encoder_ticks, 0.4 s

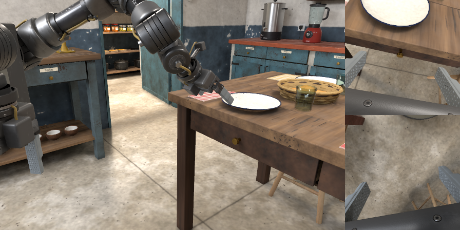R joints 139 29 -124 139 -54 22 -165, 368 -212 842, 0 0 -100, 0 100 0, 110. L joints 121 5 -134 87 -78 -10 31, 682 266 864, 54 55 -64, 71 -70 0, 110. Torso joints 504. Camera 656 -510 1084, -12 93 -35, 99 13 0
3630,2378,633,3634,1434,2302,165,110,3421,2108,523,3037,1160,1935,2397,110,504

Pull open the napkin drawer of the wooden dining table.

3630,2377,633,3633,1434,2303,165,110,3387,2105,515,3036,1168,1909,2417,67,503
